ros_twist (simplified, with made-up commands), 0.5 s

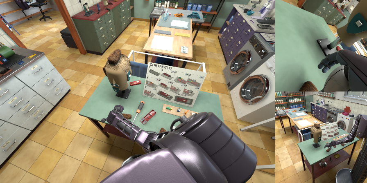R 473 -122 927, 1 -12 -99, 87 -49 7, 50, tips 13 8 104, 20 71 105, 6 70 105, -8 33 56, -18 33 50. Base. Head -35 53. Camera 113 -43 1651, 49 -34 -80, -57 -82 0

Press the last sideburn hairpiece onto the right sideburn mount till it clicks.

twist: {linear: {x: -0.048, y: -0.048, z: -0.035}, angular: {x: 0.23, y: 0.01, z: -0.14}}
gripper: {position: 0.061}
thumb: {thumb_x: 0.000, thumb_y: -0.008, thumb_z: 0.000}
index: {index_x: 0.000, index_y: 0.006, index_z: 0.000}
middle: {middle_x: 0.000, middle_y: 0.008, middle_z: 0.000}
ring: {ring_x: 0.000, ring_y: 0.000, ring_z: 0.000}
little: {little_x: 0.000, little_y: 0.000, little_z: 0.000}
cmd_vel: {linear: {x: 0.001, y: 0.001}, angular: {z: 0.000}}
head: {pan: 0.00, tilt: 0.00}
